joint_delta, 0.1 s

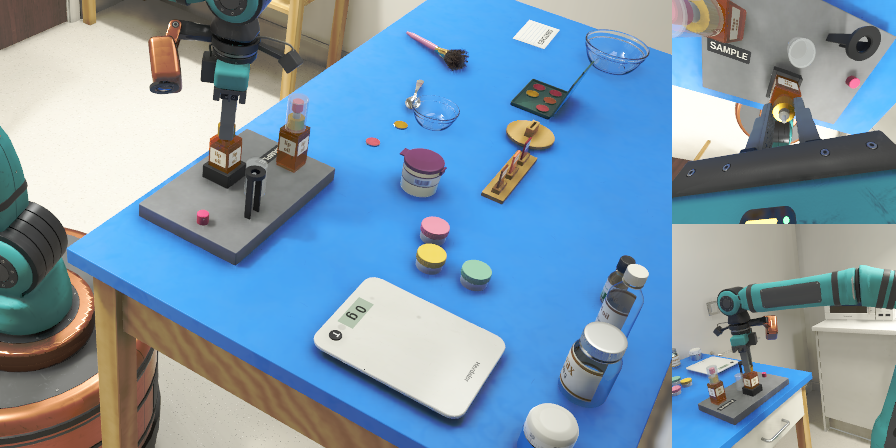R joints -19 -19 111 -1 90 164, 429 126 120, -2 -2 -100, 58 -81 0, 26. Camera 1131 -772 845, -38 69 -62, 82 56 13

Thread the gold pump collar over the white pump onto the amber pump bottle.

R500500500500501499510
